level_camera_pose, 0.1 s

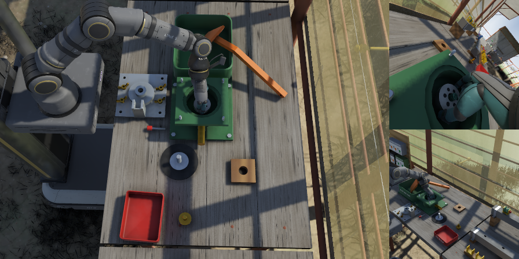R 23 1160 583, 0 100 0, -2 0 -100, 35, tips 13 6 104, 13 71 105, 5 37 60. Base. Camera 1224, 0 92 39, 100 0 0
R506790396500600500498500400035t500500500i500500500m500500500 B500500500

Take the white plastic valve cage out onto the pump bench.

R506789396500600500498500400020t501515499i501486499m500500497
